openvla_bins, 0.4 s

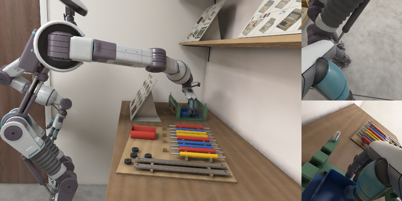R 269 80 1543, -7 99 14, 10 15 -98, 15, tips 21 40 153, 34 76 155, 9 76 154. L -748 246 1661, -66 71 25, -37 -60 71, 119, tips 21 14 152, 30 -130 154, 6 -130 154. Base. Camera 1280, 6 -97 -23

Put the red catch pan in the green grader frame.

124 88 106 129 103 121 34 128 128 128 128 128 128 128 129 128 128 128 128 128 128 128 255 128 128 128 128 128 128 128 128 128 128 128 128
